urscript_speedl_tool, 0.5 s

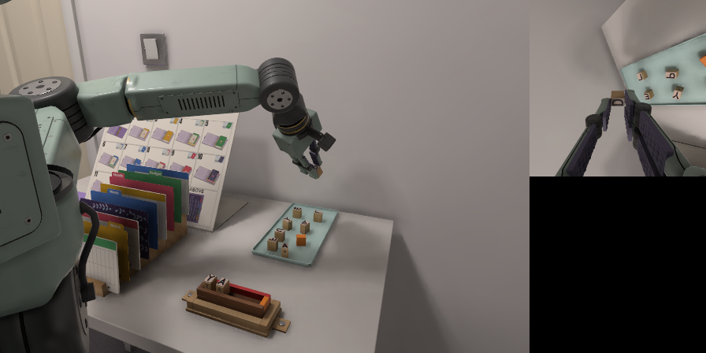R 108 226 727, 35 74 57, -61 64 -47, 20. Base. Camera 387, 0 33 94, 100 0 0

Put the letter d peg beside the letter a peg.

speedl(in_tool([0.023, 0.065, -0.093, 0.10, 0.01, -1.38]), a=5)
rq_move(219)
set_base([0.000, 0.000, 0.000])
